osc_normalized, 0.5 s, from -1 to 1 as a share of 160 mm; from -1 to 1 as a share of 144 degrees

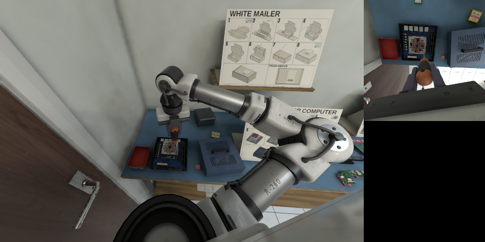R 564 -84 238, 0 -1 -100, -7 -100 1, 31. Base. Head -16 45. Camera 248 -23 622, 68 -20 -71, -28 -96 0

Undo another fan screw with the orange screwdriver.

[-0.004, 0.013, 0.001, 0.001, 0.006, 0.421, 0.61, 0.000, 0.000, 0.000, 0.000, 0.000]
